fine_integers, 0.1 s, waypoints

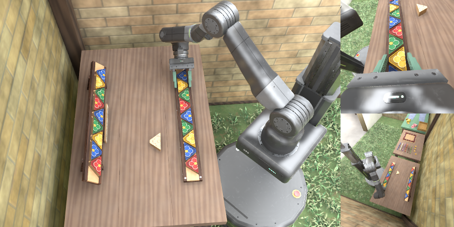R 114 -479 34, 56 60 -58, 73 -68 0, 55. Base. Camera 845 130 1264, -39 -37 -84, -68 73 0
11427,-47872,3399,-22967,-9975,-11920,5511,0,0,0

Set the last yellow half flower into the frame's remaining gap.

11401,-47817,4009,-22966,-9969,-11922,6811,48,3,0
